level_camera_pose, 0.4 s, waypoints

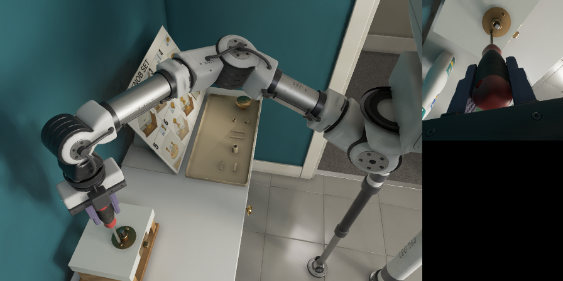R -226 643 352, 2 100 -4, 81 0 58, 33. Base. Camera 926, -1 76 65, 100 1 0
R444661338502600496581500558033 B500500500

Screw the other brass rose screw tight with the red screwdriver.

R443661338499600495597499474024
